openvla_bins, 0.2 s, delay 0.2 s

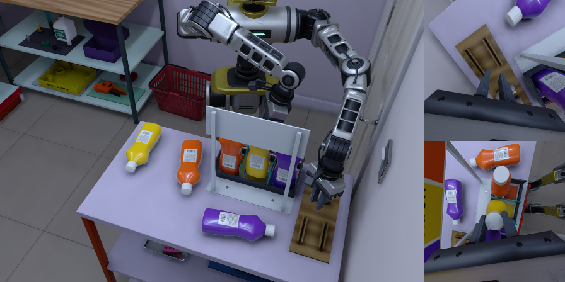R 155 -39 1248, -31 67 68, -3 -72 70, 33. L 315 183 1215, -10 77 64, -42 -61 67, 20. Base. Camera 1103, 0 -70 -72

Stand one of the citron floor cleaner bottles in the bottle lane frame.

128 133 133 128 128 128 53 128 128 128 128 128 128 45 128 128 128
